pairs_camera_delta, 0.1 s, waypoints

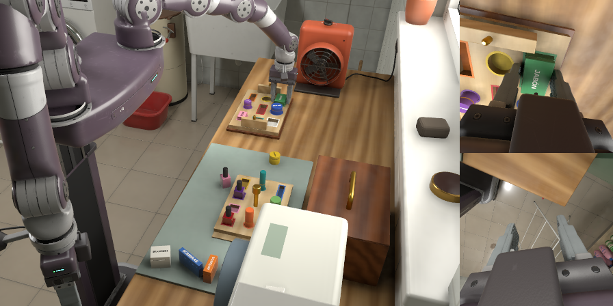R -275 237 783, -1 80 59, 30 57 -76, 60. L 190 -203 1676, -2 81 59, 96 18 -21, 47. Base. Camera 1722, 1 -80 -60

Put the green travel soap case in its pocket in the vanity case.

R: position x=+0 y=+1 z=+0 rotation rx=+0.1 ry=+0.0 rz=+0.0 | L: position x=+0 y=+0 z=+0 rotation rx=+0.1 ry=+0.3 rz=+0.1 grip=+1 | base forward=+0 left=+0 turn_left=+0.0
